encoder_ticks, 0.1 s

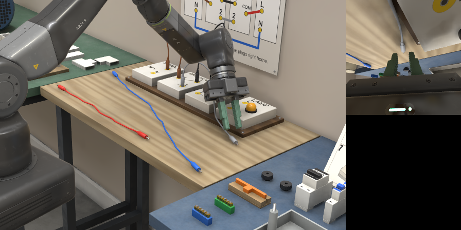R joints 6 67 65 -35 71 -45, 615 -231 843, -33 -51 -80, 84 -55 0, 23. Torso joints 474. Base. Camera -528 -939 1473, 71 57 -41, 63 -77 3
2115,2805,2787,1655,2858,1541,23,474,0,0,2048

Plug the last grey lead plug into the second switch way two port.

2123,2822,2799,1644,2825,1550,23,474,0,0,2048
